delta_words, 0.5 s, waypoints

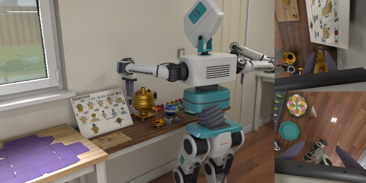R 701 432 1866, 0 100 0, 80 0 -61, 128. L -76 517 1886, 0 100 0, -64 0 77, 34. Base. Camera 730, -1 25 97, 100 4 0

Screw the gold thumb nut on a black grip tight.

R right 0 L right 0 ccw 59 B500500500
